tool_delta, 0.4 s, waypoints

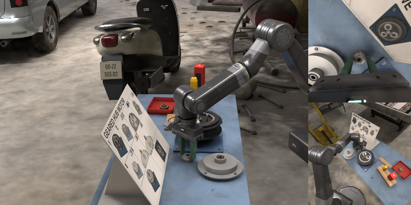R 90 779 1387, 1 100 0, -68 0 73, 42. Base. Camera 806, -2 38 92, 100 4 0

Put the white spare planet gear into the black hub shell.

R500500502500500500460 B500500500
